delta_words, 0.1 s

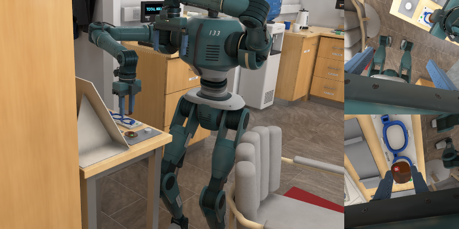R -153 507 1347, -1 100 0, 66 1 75, 37. L 4 260 1358, 0 100 0, -85 0 53, 110. Base. Camera 564, 2 36 93, 100 -5 0

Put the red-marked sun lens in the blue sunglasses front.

R left 34 down 4 away 32 tipaway 0 close 10 L right 0 B500500500
